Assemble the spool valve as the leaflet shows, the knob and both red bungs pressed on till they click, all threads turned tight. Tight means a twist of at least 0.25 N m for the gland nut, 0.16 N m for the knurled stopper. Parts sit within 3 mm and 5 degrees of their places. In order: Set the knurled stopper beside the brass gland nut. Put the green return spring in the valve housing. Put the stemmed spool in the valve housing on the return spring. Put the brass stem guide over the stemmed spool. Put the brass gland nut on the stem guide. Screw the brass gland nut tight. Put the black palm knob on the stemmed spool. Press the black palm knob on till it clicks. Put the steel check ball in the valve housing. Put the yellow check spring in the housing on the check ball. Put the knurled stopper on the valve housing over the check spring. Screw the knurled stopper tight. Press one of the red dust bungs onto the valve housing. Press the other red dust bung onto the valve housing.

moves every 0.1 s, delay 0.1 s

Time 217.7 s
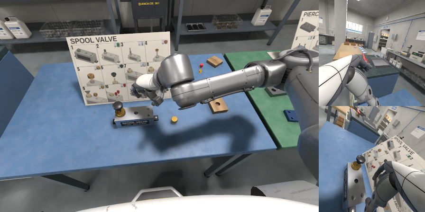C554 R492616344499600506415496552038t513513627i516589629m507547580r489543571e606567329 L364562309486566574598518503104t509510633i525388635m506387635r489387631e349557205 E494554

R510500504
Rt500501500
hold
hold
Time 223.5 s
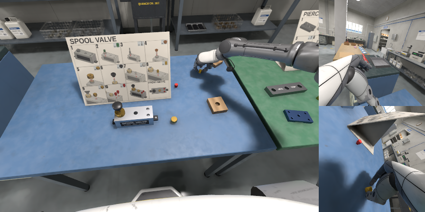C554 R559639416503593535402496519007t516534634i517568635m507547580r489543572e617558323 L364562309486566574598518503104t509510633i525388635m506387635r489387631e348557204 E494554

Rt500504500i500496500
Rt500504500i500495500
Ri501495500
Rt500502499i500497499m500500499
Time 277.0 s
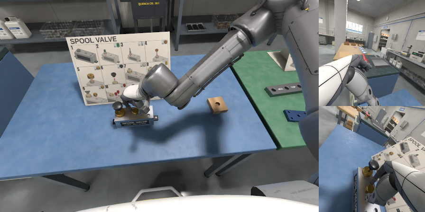C554 R475625336500600500411500545014t515527635i516570636m507547580r489543571e573530342 L364562309486566574598518503104t509510633i525388635m506387635r489387631e349556205 E494554

R501500499500501500500i501493500
Rt501508498i501494498
Rt501514497i502489496m500500497r500501497
R501500499500501500500t502519495i503484494r500500497
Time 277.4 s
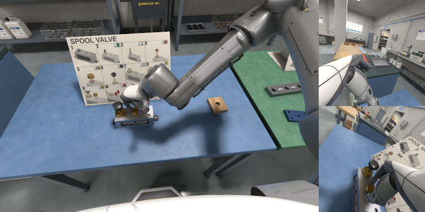C554 R475625336500600500411500546013t515528634i517568636m507547580r489543570e573531342 L364562309486566574598517503104t509510633i525388635m506387635r489387631e349556205 E494554

R501499499500504500500t502518495m500500496r500500497
R501499499500521500500t501518495m500500497r500500497
R501499500500541500500t502518495m500500497r500500497e479516505
R501499500501550500500t502517495i502483494m500500497r500500497e463516505
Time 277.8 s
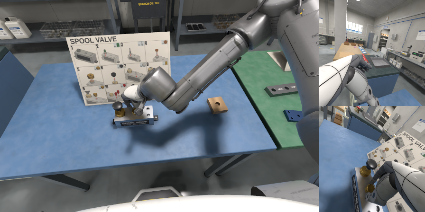C554 R475625336500600499431501572012t515529634i518567636m507547575r489544566e569535343 L364562309486566574598518503104t509510633i525388635m506387635r489387631e348556205 E494554

R501499499501552500500t502517495m500500497r500501497e456514504
R502499499501553500500t502517496m500500497r500501497
R502499499501554499500t502517496m500500497r500501497e452514500
R502499499500553498500t502517496m500500497
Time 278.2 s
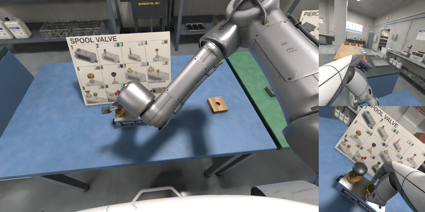C554 R476625336498600499504501600012t515529634i518567636m507547571r489545562e552541344 L364562309486566574598518503104t509510633i525388635m506387635r489387631e349556205 E494554

R502499498500549498500
R502499498501531499500t502518496m500501498r500501499
R501499498501511499500t502517495m500501498
hold
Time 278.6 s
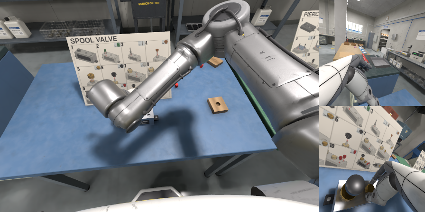C554 R476625336499600500548501587012t515530634i517568636m507548569r489545561e543547343 L364562309486566574598517503104t509510633i525388635m506387635r489387631e349556205 E494554

hold
Rt502513497i501487496r500501500
R501499499500496500500t500504499i500496499r500501500
R501499499500477500500t500499500i500501500r500499500e512489502
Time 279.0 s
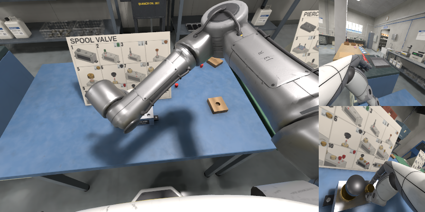C554 R476625336500600500547500588012t515529634i517568636m507548568r489546561e542547343 L364562309486566574598517503104t509510633i525388635m506387635r489387631e349556205 E494554

R501499499500458500500r500499500
R501499499500449500500t500499500i501500500e535480503
R500499499500447501500t500499500i500500499
R500498498500447501500t499497500i500502500e547486500
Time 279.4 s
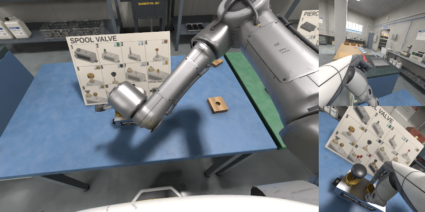C554 R475625336501600500479500598015t515527634i517570636m507548568r489545561e555539344 L364562310486566574598518503104t509510633i525388635m506387635r489387631e349556205 E494554

R501499498499446501500i500503500e548487497
R501499498499446501500e543484495
R501498499499450502500t500501500i499502500m500499506r500499505
R501498499499469502500t500502500r500498506
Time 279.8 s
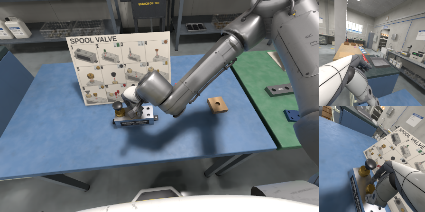C554 R475625336502600500421501561019t514525634i517573636m507548568r489545561e569534343 L364562309486566574598518503104t509510633i525388635m506387635r489387631e348556205 E494554

R502498499500489502500m500500506r500498507
Rm500500502r500499506
Rt500501500m500500502r500500504
Rt501503500i500497500m500500506r500500503
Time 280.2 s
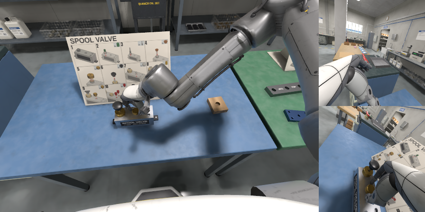C554 R475625336500600501411500545017t515527634i516574636m507547574r489543570e574531342 L364562309486566574598517503104t509510633i525388635m506387635r489387631e349556205 E494554

Rt501506500i500494500
Rt500503500i500494500
R500499500500501500500t500500499i500493500
Rt500505499i500495499
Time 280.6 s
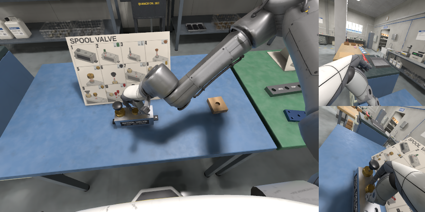C554 R475625336500600500411500546014t515528635i516569636m507547580r489543571e574531342 L364562309486566574598518503104t509510633i525388635m506387635r489387631e348556205 E494554

Rt501512497i501491497m500500498r500501498
R502499499500501500500t502519496i502487495m500500496r500500497
Rt502520495i502486495r500500497
R501499499500504500500t502519495i503485495m500500497r500500497
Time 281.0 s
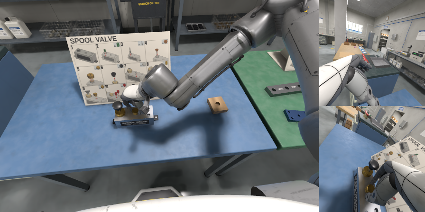C554 R475625336500600500412500547012t515529634i516568636m507548577r489543569e574532342 L364562309486566574598518503104t509510633i525388635m506387635r489387631e349556205 E494554

R501499500500522500500t502518495m500500497r500500497e490507503
R501499501500541500500t502518495m500500497r500500497
R501499501500550500500t502518495m500500497r500500497e464516505
R501499500501553500500t501518495m500500497r500501497
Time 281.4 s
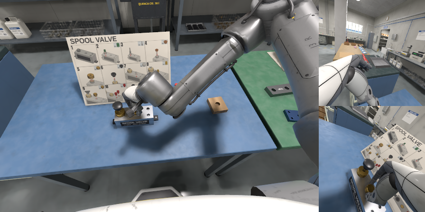C554 R475625336499600499447501585012t515529634i518568636m507548573r489543565e566537344 L364562309486566574598518503104t509510633i525388635m506387635r489387631e348556205 E494554

R502499500501554499500t502518495m500500497r500501497e451513502
R502499500501554499500t502518495i501485495m500500497r500501497
R502499500501554499500t502518495m500500497r500501498e455516498
R503499500501550498500t502518495m500501497e460509496
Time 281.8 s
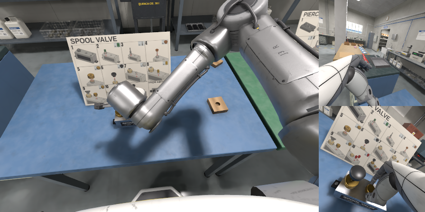C554 R476625337498600499525501597012t515529634i517567635m507548570r489545561e548545344 L364562310486566574598518503104t509510633i525388635m506387635r489387631e349556205 E494554

R503499499501531498500t502518495r500502499
R502498499
R502498499500502499500e494495499
Re495495499
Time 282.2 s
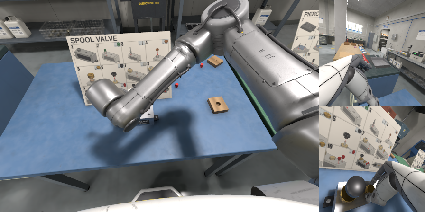C554 R476625337500600500551500586013t515529634i517567635m507549568r489547560e542545343 L364562309486566574598517503104t509510633i525388635m506387635r489387631e349556205 E494554

hold
R501499499500500500500
hold
hold
hold
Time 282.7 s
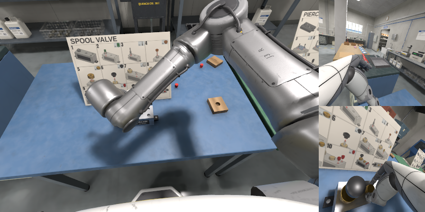C554 R476625337500600500551500586013t515529634i517567635m507549568r489547560e541544343 L364562309486566574598518503104t509510633i525388635m506387635r489387631e349556205 E494554

R501499499
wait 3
Rt502517496i502486496
R502499499t501508498i501493498
R502498499500496500500t500499500i500499500
R502499500499477501500i500501500
R501499500500457501500e529485504
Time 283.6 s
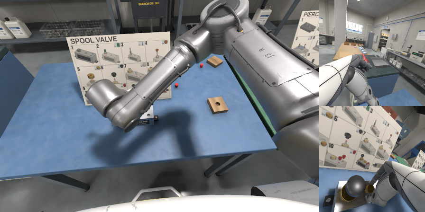C554 R476625337500600499538501593015t515527635i516569636m507549568r489547560e544543343 L364562309486566574598517503104t509510633i525388635m506387635r489387631e349556205 E494554

R501498499501448501500t500500499i500501500
R501498498500446501500t500499500i500502500e542485501
R500499498500446501500t500498500i500503500
R500499499500446502500e548489497
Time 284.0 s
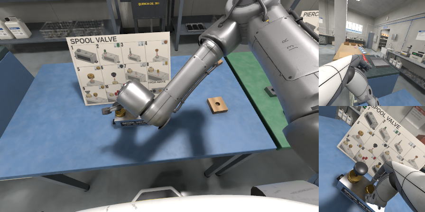C554 R475625337501600499470501595017t515526634i517570636m507549568r489547560e555538344 L364562310486566574598518503104t509510633i525388635m506387635r489387631e349556205 E494554

R501499498499446502500t500499500i500502500m500500501r500499501
R501498498499449502500t500502500m500499506r500498505e532483494
R501497499500468502500i500502500m500498508r500499506
Rm499498508r500499506
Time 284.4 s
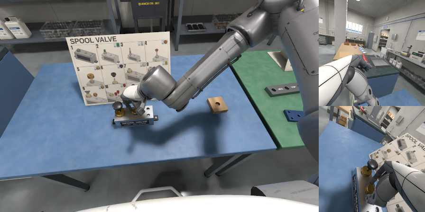C554 R475625336501600500411500547018t515526634i517573636m507547573r489545565e572530342 L364562309486566574598518503104t509510633i525388635m506387635r489387631e348556204 E494554

R501499499499498501500m499500506r500499505
Rm500500502
Rt500501500m500501502r500499502
Rt501503500i500498500m500500503r500499502
